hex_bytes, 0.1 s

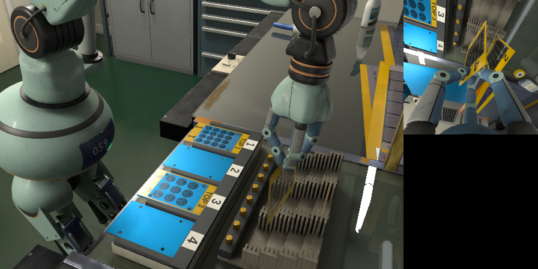R 147 401 508, -9 99 -8, 79 2 -61, 0, tips 0 -8 146, 6 4 146, -5 4 146. Base. Camera 1428, 0 57 82, 100 -1 0

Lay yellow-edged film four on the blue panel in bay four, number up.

76973286A8B793D912EC5800800800800800800800800800800800800
